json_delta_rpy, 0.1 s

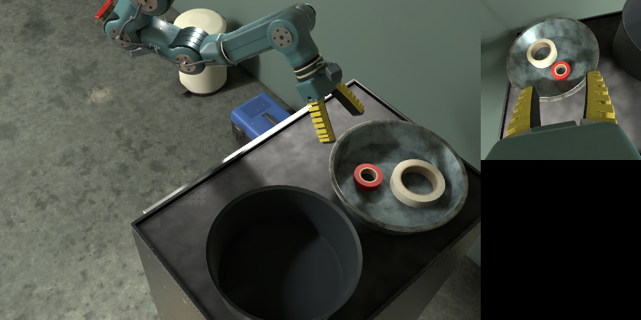R 145 -455 127, 11 -70 -70, -99 -16 0, 81. Base. Camera -491 -879 986, 38 46 -80, 77 -63 1

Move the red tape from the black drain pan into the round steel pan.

{"arm": {"position": {"x": -1.2, "y": 5.0, "z": 2.5}, "rotation": {"roll": -0.7, "pitch": -0.1, "yaw": 0.0}, "grip": 0.87}}
